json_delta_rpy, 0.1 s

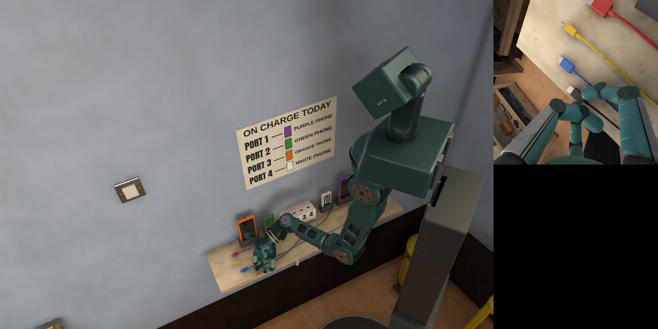R 458 110 16, 19 39 -90, -39 -81 -44, 26, tips 0 30 106, 16 9 138, -14 8 138. Base. Camera -116 713 1285, 51 -57 -65, -81 -58 -12

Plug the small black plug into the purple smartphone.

{"arm": {"position": {"x": -0.2, "y": -3.0, "z": 17.8}, "rotation": {"roll": 1.8, "pitch": -1.1, "yaw": -1.3}, "grip": 0.07}}
